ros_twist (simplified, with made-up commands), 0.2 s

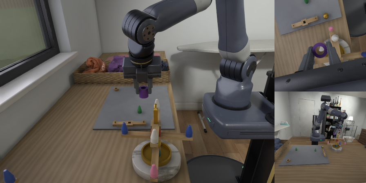R 448 210 252, 0 -35 -94, -100 -1 0, 31. Camera 422 775 524, 8 -89 -44, -100 -6 -5

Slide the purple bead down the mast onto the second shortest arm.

twist: {linear: {x: -0.023, y: 0.217, z: 0.080}, angular: {x: 0.00, y: 0.00, z: 0.00}}
gripper: {position: 0.020}
